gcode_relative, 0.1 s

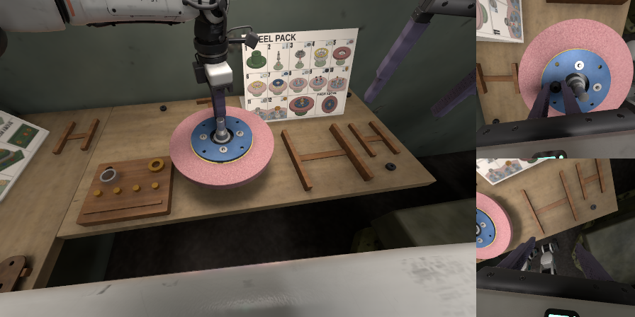R 370 -320 302, 0 0 -100, -45 -89 0, 96. L 534 9 147, 0 0 -100, -97 -24 0, 26. Base. Head -5 54. Camera 143 -7 481, 58 -6 -81, -9 -100 0

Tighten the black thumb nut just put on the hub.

T2 G91 G1 X0.1 Y0.0 Z0.0 A0.0 B0.5 C-12.6 S20.2
